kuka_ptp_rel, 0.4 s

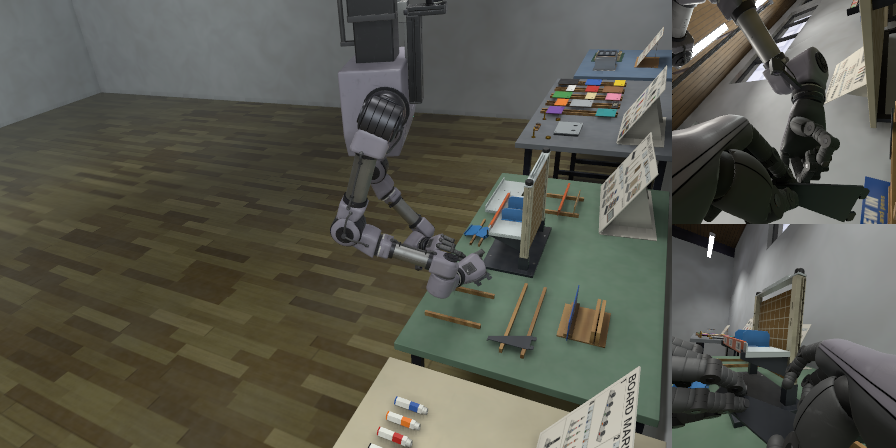R joints -25 -1 98 85 -56 -70, 272 -29 88, 7 74 -67, 76 40 52, 30, tips 16 16 108, 24 77 110, 5 43 74, -11 40 66, -27 38 59. L joints -25 -4 65 136 -77 160, 236 7 97, 95 -28 -14, 10 68 -72, 0, tips 15 -40 124, 21 -52 126, 5 -51 125, -12 -42 56, -28 -40 51. Torso joints 572. Base. Camera 297 -1497 1095, -27 83 -49, 96 25 -10

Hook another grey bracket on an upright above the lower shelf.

R: PTP_REL {A1 -1.59, A2 2.62, A3 4.03, A4 0.95, A5 0.29, A6 2.96}
R: GRIP(29.5)
L: GRIP(0.1)
